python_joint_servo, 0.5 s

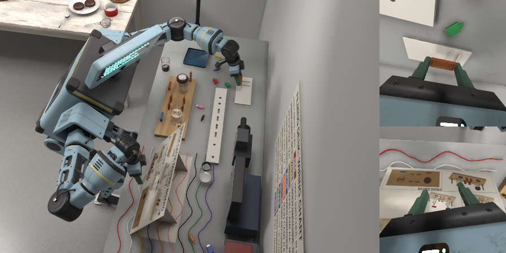R joints 78 86 -14 139 106 -105 38, 340 -365 150, 13 2 -99, -25 97 -1, 72. L joints 128 39 -91 68 83 -75 29, 715 319 72, 34 -1 -94, 1 100 0, 59. Torso joints 282. Base. Camera 621 -1078 1492, -7 59 -80, 99 15 2
right.servo_j([1.368, 1.510, -0.249, 2.420, 1.845, -1.838, 0.662])
right.gripper.move(0.072)
left.servo_j([2.242, 0.687, -1.588, 1.185, 1.442, -1.302, 0.507])
left.gripper.move(0.059)
torso.move(0.282)
base.move(0.000, 0.000, 0.000)

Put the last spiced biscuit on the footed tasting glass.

right.servo_j([1.370, 1.508, -0.249, 2.419, 1.845, -1.840, 0.663])
left.servo_j([2.320, 0.736, -1.556, 1.654, 1.414, -1.457, 0.915])
left.gripper.move(0.058)
